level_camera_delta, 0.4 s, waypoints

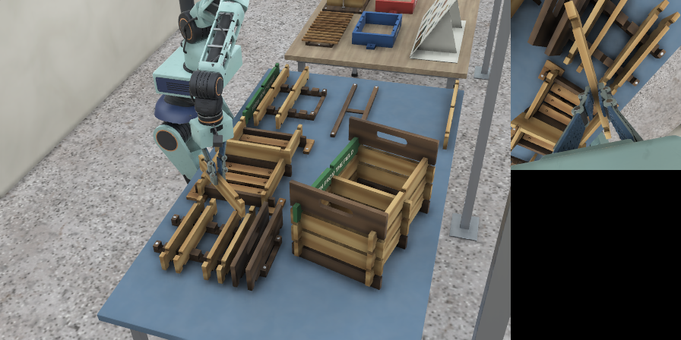R -170 991 1268, -1 100 -2, -87 -2 -50, 11. Base. Camera 1944, -4 61 79, 100 7 0

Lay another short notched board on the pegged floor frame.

R511501548501449501489 B500500500
